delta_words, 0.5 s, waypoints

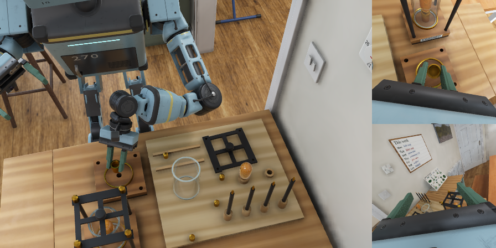R -395 685 588, 77 7 -63, -63 20 -75, 110. L -234 1040 602, -18 80 -57, -96 -1 29, 30. Base. Camera 1134, -1 81 59, 100 1 0

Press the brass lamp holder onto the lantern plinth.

R right 0 L right 1 down 31 away 1 tipaway 0 close 30 B500500500
